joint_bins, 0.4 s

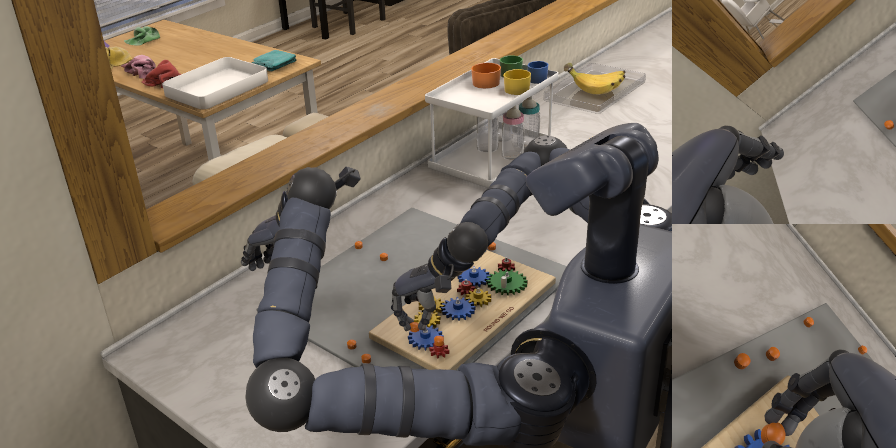R joints 91 40 -96 132 -130 78 -98, 444 -71 85, 1 0 -100, 97 26 1, 11, tips 15 31 124, 24 57 126, 6 57 126, -10 42 56, -22 41 51. L joints 103 43 -68 104 77 -95 51, 540 159 320, 0 0 -100, -99 13 0, 96, tips 15 12 123, 21 -106 124, 4 -106 125, -13 -107 122, -28 -104 102. Torso joints 720. Base. Camera -274 998 1109, 55 -66 -52, -80 -59 -10

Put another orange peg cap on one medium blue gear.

133 145 131 137 136 128 122 0 128 128 128 128 128 128 128 128 128 128 128 128 128 128 128 128 128 128 128 128 128 128 255 128 128 128 128 128 128 128 128 128 128 128 128 128 128 128 128 128 128 128
